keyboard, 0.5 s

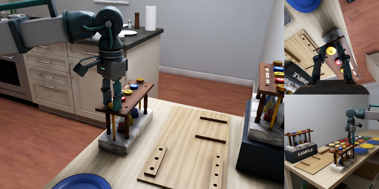R -82 318 609, -1 100 -1, -69 0 73, 35. Base. Camera 488, 1 43 90, 100 -1 0

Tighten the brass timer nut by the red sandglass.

> i1 q64
